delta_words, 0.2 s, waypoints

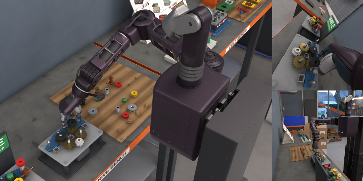R -201 992 932, 0 100 0, -83 0 -55, 20, tips 13 16 105, 12 60 105, 6 37 53, -9 36 47, -18 35 43. Base. Camera 1990, 2 67 75, 100 -3 0

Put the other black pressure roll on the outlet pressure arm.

R down 12 near 1 close 14t500513498i502487497m500500500r500500500l500499501 B500500500
